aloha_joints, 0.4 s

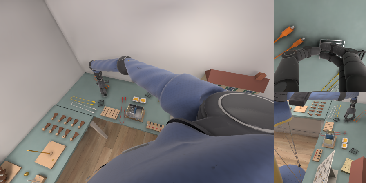R joints 71 3 -103 33 -71 7 -41, 916 -45 12, -13 5 -99, -95 29 14, 0, tips 0 -11 158, 15 9 159, -15 9 160. Torso joints 928. Base. Camera 125 -40 935, 53 -30 -80, -49 -87 0
[1.237, 0.051, -1.791, 0.574, -1.244, 0.115, -0.717, 0.00, 0.000, -0.011, 0.158, 0.015, 0.009, 0.159, -0.015, 0.009, 0.160, 0.928, 0.000, 0.000, 0.000]

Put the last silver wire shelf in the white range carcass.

[1.282, 0.184, -1.765, 0.869, -1.264, 0.048, -0.723, 0.00, 0.000, -0.004, 0.153, 0.015, 0.003, 0.157, -0.015, 0.003, 0.157, 0.928, 0.000, 0.000, 0.000]
